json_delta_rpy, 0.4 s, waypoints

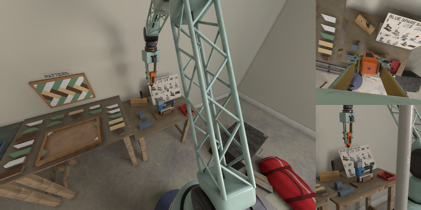R 896 -25 416, 2 1 -100, 27 -96 0, 41. Base. Head -18 41. Camera 60 184 867, 72 -23 -66, -30 -95 0

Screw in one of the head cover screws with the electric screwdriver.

{"arm": {"position": {"x": -43.1, "y": -32.1, "z": -10.8}, "rotation": {"roll": -0.5, "pitch": 1.0, "yaw": -7.0}, "grip": 0.18}, "base": {"forward": 0.0, "left": 0.1, "turn_left": 0.0}, "head": {"pan": -0.1, "tilt": 0.0}}
